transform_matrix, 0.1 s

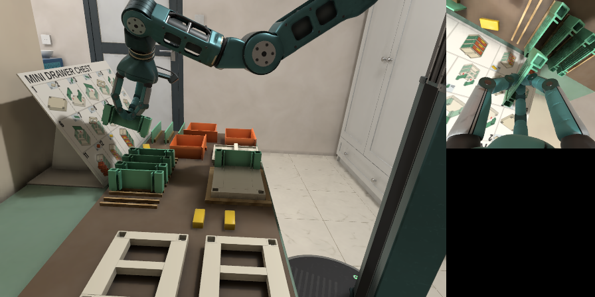R 617 255 160, 23 18 -96, -39 92 8, 0, tips 0 -11 152, 6 3 150, -5 3 151. Base. Camera 138 769 345, 35 -86 -38, -92 -40 5
matrix: -0.892 -0.388 0.232 0.617 -0.353 0.919 0.177 0.255 -0.281 0.076 -0.957 0.160; gripper: 0.000; thumb: 0.000 -0.011 0.152; index: 0.006 0.003 0.150; middle: -0.005 0.003 0.151
base: 0.000 0.000 0.000

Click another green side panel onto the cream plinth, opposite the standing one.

matrix: -0.876 -0.302 0.377 0.610 -0.175 0.926 0.335 0.308 -0.450 0.227 -0.864 0.179; gripper: 0.026; thumb: 0.000 0.014 0.135; index: -0.022 -0.012 0.127; middle: 0.022 -0.013 0.127
